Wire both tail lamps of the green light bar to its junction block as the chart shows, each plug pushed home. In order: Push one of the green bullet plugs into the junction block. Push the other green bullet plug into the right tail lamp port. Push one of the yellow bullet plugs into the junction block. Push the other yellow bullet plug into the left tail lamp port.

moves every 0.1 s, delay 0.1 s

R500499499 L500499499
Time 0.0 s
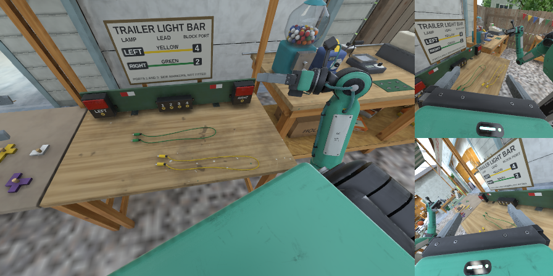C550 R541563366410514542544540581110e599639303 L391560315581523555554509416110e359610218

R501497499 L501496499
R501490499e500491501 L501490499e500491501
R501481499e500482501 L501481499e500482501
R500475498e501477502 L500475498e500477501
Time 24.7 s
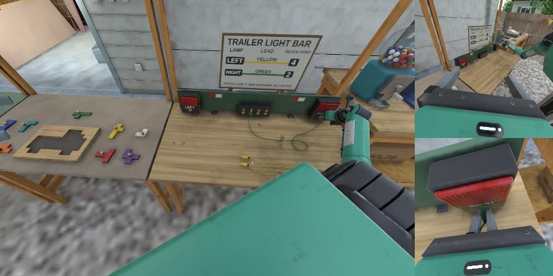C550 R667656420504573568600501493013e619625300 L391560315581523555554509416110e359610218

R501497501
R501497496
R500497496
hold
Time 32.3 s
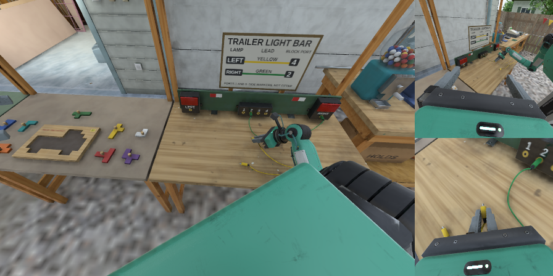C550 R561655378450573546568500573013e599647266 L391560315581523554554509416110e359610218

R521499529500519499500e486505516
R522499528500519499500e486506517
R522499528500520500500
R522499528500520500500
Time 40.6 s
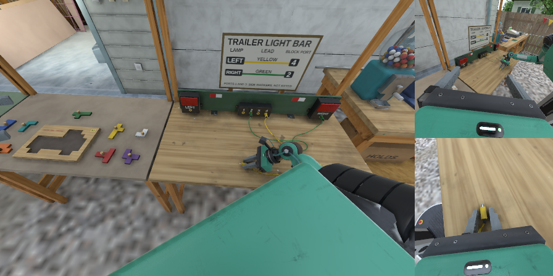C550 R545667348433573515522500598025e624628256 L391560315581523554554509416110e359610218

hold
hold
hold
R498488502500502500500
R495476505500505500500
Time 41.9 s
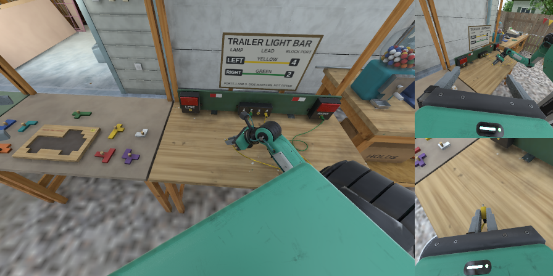C550 R523647369446573542562500579013e608641277 L391560315581523554554509416110e359610218

R464492533500518500500e445519533
R465495532500518500500e444515530
R468498529501516500500e449510524
R472500525501513500500e467501526
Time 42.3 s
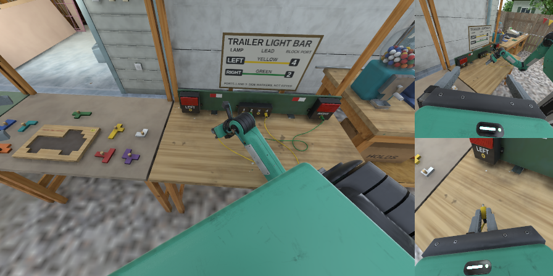C550 R507644383459573554580501560013e584650291 L391560315581523554554509416110e359610218

R472501523500512501500e508478550
R470503523500512501500e537451578
R472507524500513500500e532437586 L502499500
R472511525499514500500e509436578
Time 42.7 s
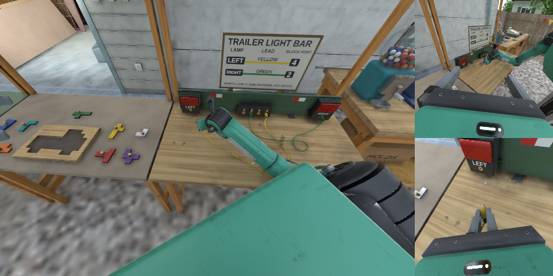C550 R495645393469573561589500545013e584641313 L391560315581523555554509416110e359610218

R471512526498514501500e485445564
R470512529499515501500e468457551
R470513531499516500500e455470539
R474511533499516500500e450479527
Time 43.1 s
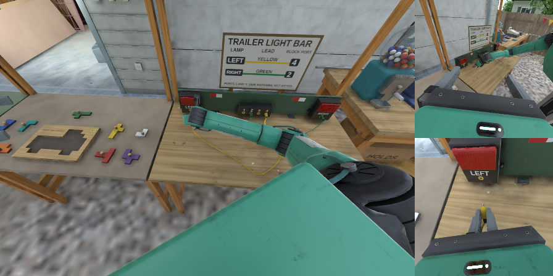C550 R481651407486573567598500520013e579617341 L391560315581523555554509416110e359610217

R481510534499516500500e453486518
R490509531500514500500e462488512
R497507525500511500500e473488510
R500503516499507501500e483489507
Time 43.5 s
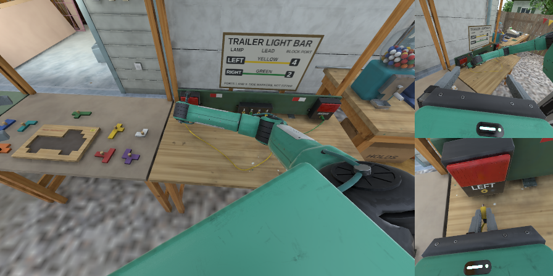C550 R474655421500573569600500500013e561610350 L391560315581523554554509416110e359610217

R502501506
R501499500500500500500
R501500499
hold
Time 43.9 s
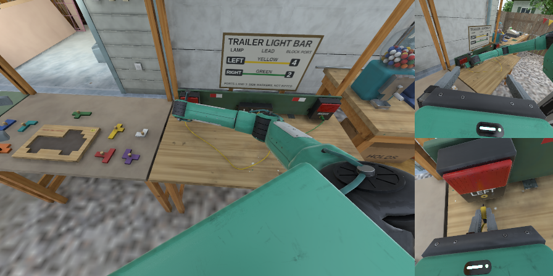C550 R474656425504573568600500493013e557607352 L391560314581523554554509416110e359610217

hold
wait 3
R504500503
R507501506500501500500e500493504
R506501508e499490506
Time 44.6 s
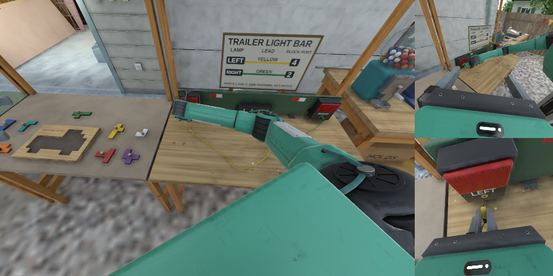C550 R475657426504573568600500493013e557607352 L391560314581523554554509416110e359610217

R504500508e497491505
R502499507e497492504
R502499507e496492504
R501498507e495492504
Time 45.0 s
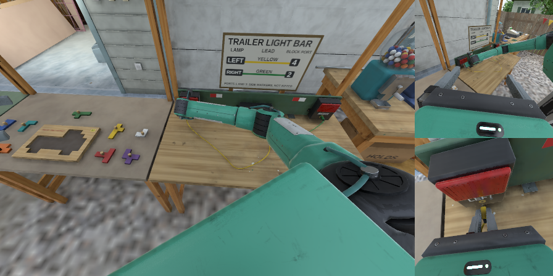C550 R476657429505573568600500492013e557603354 L391560314581523554554509416110e359610217

R501499508e495492504
R501499510e494492504
R501499511e493491504
R501499511e495492503
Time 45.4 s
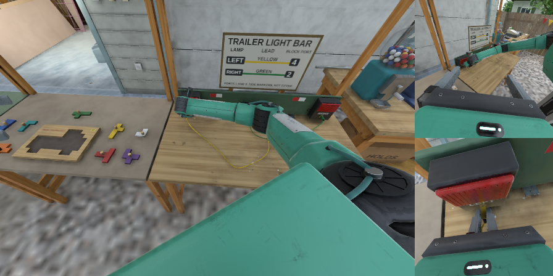C550 R476657432505574567600500492013e556599356 L391560315581523555554509416110e359610218

R501499508e496493503
R501499502e499498501
R501499497
R501499496
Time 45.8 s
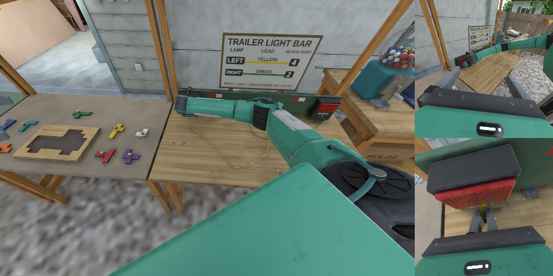C550 R477657434505574567600500492013e555597357 L391560315581523554554509416110e359610218

hold
hold
hold
R500499497499500500516
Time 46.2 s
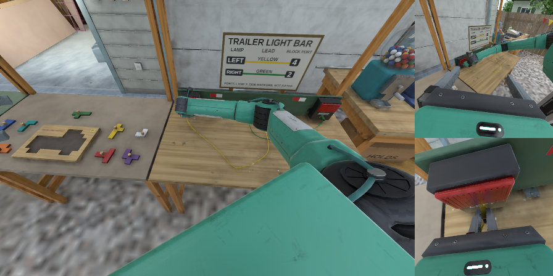C550 R477657433505573568600500493013e556597357 L391560314581523554554509416110e359610217

hold
hold
hold
R501498499
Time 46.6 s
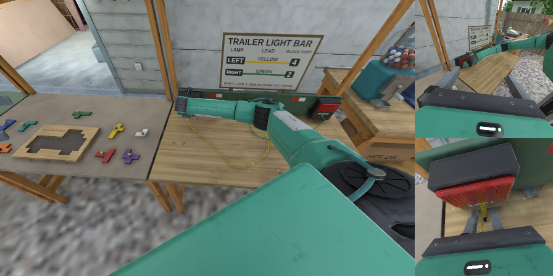C550 R477657432505573568600500493029e556597357 L391560314581523554554509416110e359610217

R501489493
R501480486500500500504
R504474478
R509472471500500500516
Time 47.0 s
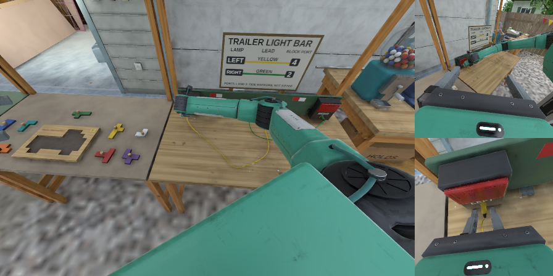C550 R477653429505573568600500493030e558596357 L391560314581523554554509416110e359610217

R518473469
R526476470500500500515
R531477470
R531477470500500500512e533488497
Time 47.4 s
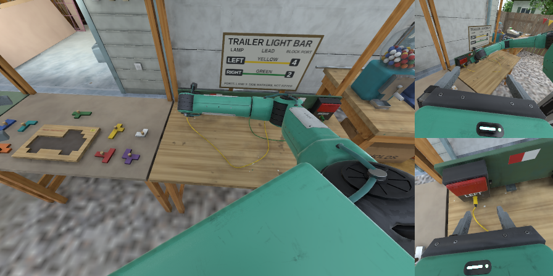C550 R485641415504573568600501493061e570592357 L391560314581523554554509416110e359610217

R530479472
R527481475500500499507
R522485479
R516489485
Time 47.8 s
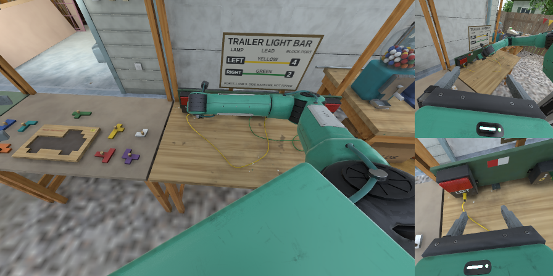C550 R496632403504573568600500493080e584588355 L391560315581523554554509416110e359610217

R509494492
hold
R501499499
hold
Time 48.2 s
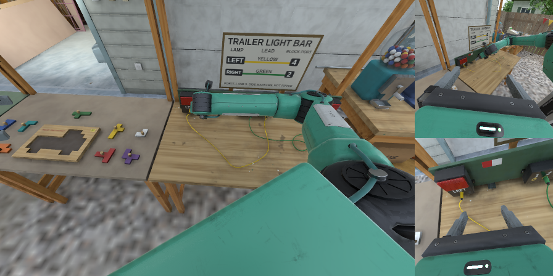C550 R499630401505573568600500493080e588586354 L391560315581523554554509416110e359610217

hold
hold
hold
hold
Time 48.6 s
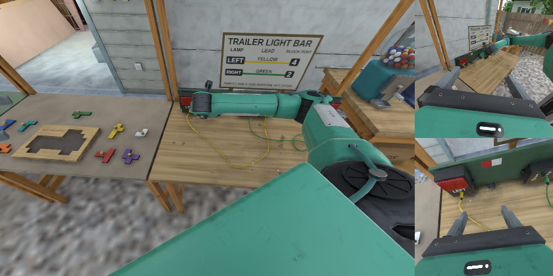C550 R499630401505573568600500493080e588586354 L391560315581523554554509416110e359610217

hold
hold
hold
hold
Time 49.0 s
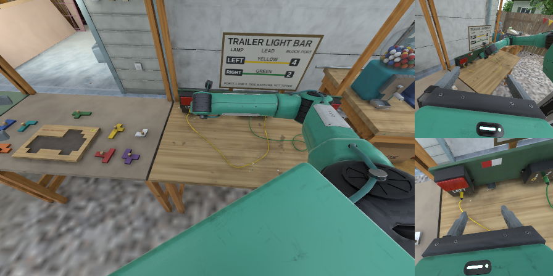C550 R499630401505573568600500493080e588586354 L391560315581523554554509416110e359610217

done
